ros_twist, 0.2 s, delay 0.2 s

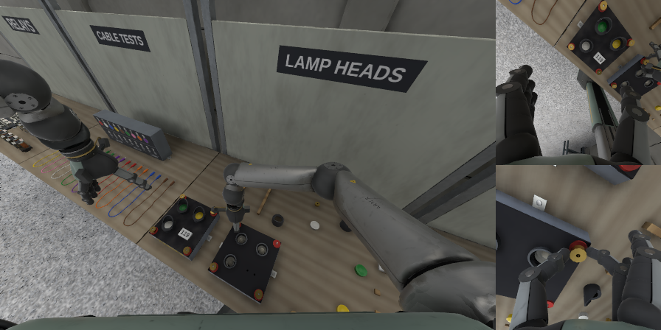R 459 46 83, 0 0 -100, 100 6 0, 23, tips 0 -21 145, 23 79 145, 0 19 147, -23 78 145. L 425 381 390, -1 0 -100, 17 -98 0, 126, tips 0 76 145, 23 -74 147, 0 -74 147, -23 -74 147. Base. Camera 136 1 801, 69 -1 -73, -1 -100 0

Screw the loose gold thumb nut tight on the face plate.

right_twist: {linear: {x: -0.003, y: -0.006, z: 0.001}, angular: {x: 0.00, y: 0.00, z: 1.97}}
right_gripper: {position: 0.029}
right_thumb: {thumb_x: 0.000, thumb_y: -0.025, thumb_z: 0.002}
right_index: {index_x: 0.000, index_y: 0.000, index_z: 0.000}
right_middle: {middle_x: 0.000, middle_y: 0.018, middle_z: 0.000}
right_ring: {ring_x: 0.000, ring_y: 0.000, ring_z: 0.000}
left_twist: {linear: {x: 0.000, y: 0.000, z: 0.000}, angular: {x: 0.00, y: 0.00, z: 0.00}}
left_gripper: {position: 0.126}
left_thumb: {thumb_x: 0.000, thumb_y: 0.000, thumb_z: 0.000}
left_index: {index_x: 0.000, index_y: 0.000, index_z: 0.000}
left_middle: {middle_x: 0.000, middle_y: 0.000, middle_z: 0.000}
left_ring: {ring_x: 0.000, ring_y: 0.000, ring_z: 0.000}
cmd_vel: {linear: {x: 0.000, y: 0.000}, angular: {z: 0.00}}
